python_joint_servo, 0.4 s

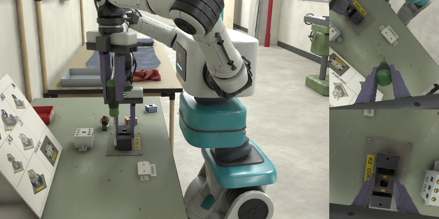R joints 115 20 -116 121 -77 64 5, 329 -58 37, 0 0 -100, 100 -3 0, 42. L joints 147 45 -117 112 130 -92 113, 357 203 255, 0 1 -100, -82 58 1, 29. Torso joints 319. Base. Camera 332 1204 538, -11 -94 -31, -99 11 1
right.servo_j([2.007, 0.352, -2.023, 2.119, -1.346, 1.122, 0.079])
right.gripper.move(0.042)
left.servo_j([2.560, 0.782, -2.050, 1.958, 2.276, -1.603, 1.970])
left.gripper.move(0.029)
torso.move(0.319)
base.move(0.000, 0.000, 0.000)

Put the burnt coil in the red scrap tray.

right.servo_j([2.112, 0.445, -1.961, 2.088, -1.217, 1.229, -0.005])
right.gripper.move(0.036)
left.servo_j([2.560, 0.778, -2.049, 1.954, 2.278, -1.605, 1.969])
left.gripper.move(0.019)
